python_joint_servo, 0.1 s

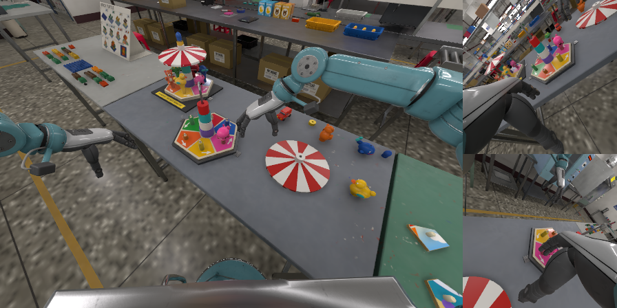R joints 101 37 -91 92 105 -61 -32, 526 -101 130, 1 -10 -100, 12 99 -10, 87, tips 15 -5 124, 21 98 126, 4 98 125. L joints 33 84 -26 124 79 -53 8, 452 331 109, 0 -1 -100, -87 50 0, 96, tips 15 12 123, 21 -106 124, 4 -106 125. Torso joints 238. Base. Camera 171 -2 485, 61 -2 -79, -3 -100 0
right.servo_j([1.765, 0.648, -1.584, 1.612, 1.838, -1.073, -0.558])
right.gripper.move(0.087)
right.move_thumb(0.015, -0.005, 0.124)
right.move_index(0.021, 0.098, 0.126)
right.move_middle(0.004, 0.098, 0.125)
left.servo_j([0.585, 1.465, -0.455, 2.163, 1.376, -0.933, 0.143])
left.gripper.move(0.096)
left.move_thumb(0.015, 0.012, 0.123)
left.move_index(0.021, -0.106, 0.124)
left.move_middle(0.004, -0.106, 0.125)
torso.move(0.238)
base.move(0.000, 0.000, 0.000)

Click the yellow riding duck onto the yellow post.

right.servo_j([1.717, 0.739, -1.540, 1.636, 1.925, -1.161, -0.806])
left.servo_j([0.585, 1.465, -0.455, 2.164, 1.375, -0.934, 0.144])
